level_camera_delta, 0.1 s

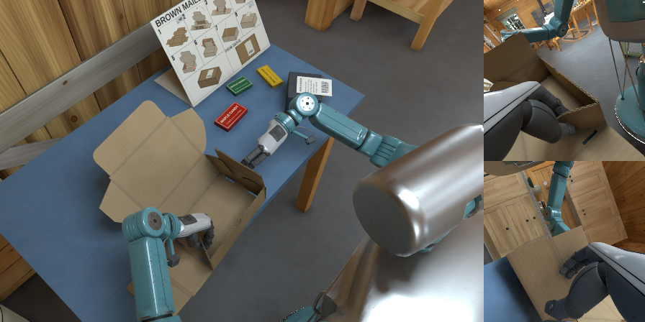R 45 905 615, -63 74 -25, -35 -55 -76, 50, tips 15 12 124, 21 75 125, 4 79 125. L -66 967 408, 18 97 -14, -71 3 -70, 0, tips 13 -38 124, 21 -48 124, 4 -54 126. Base. Camera 1823, 3 82 57, 100 -3 0

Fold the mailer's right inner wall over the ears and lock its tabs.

R497504492507502498510t500500500i502516501m501505501 L500506501500499500500t505469486i498512494m500513494 B500500500
